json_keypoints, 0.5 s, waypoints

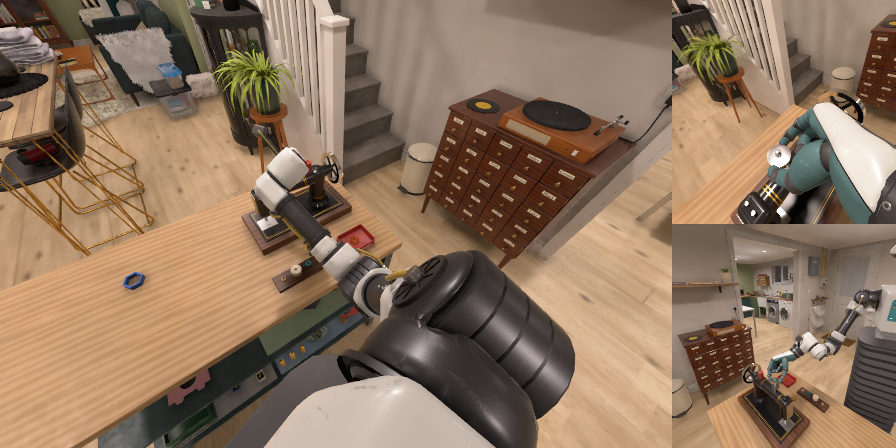R 598 -434 248, 70 12 -71, 17 -99 0, 18, tips 15 22 124, 15 66 126, 7 43 69, -10 41 61, -22 40 55. Base. Head -49 49. Camera 44 -64 731, 43 -50 -76, -76 -65 0
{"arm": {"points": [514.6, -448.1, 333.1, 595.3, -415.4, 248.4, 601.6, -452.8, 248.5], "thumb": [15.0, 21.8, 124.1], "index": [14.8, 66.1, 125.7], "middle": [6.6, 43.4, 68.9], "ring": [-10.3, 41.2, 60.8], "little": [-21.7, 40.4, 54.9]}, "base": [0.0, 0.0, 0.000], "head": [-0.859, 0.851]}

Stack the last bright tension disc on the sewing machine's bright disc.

{"arm": {"points": [514.6, -448.5, 320.1, 596.6, -422.5, 235.6, 600.6, -445.5, 235.6], "thumb": [15.3, 26.5, 124.2], "index": [15.7, 62.2, 124.3], "middle": [6.5, 43.4, 69.2], "ring": [-10.5, 41.4, 60.7], "little": [-21.3, 40.5, 54.9]}, "base": [-0.1, -0.1, 0.000]}
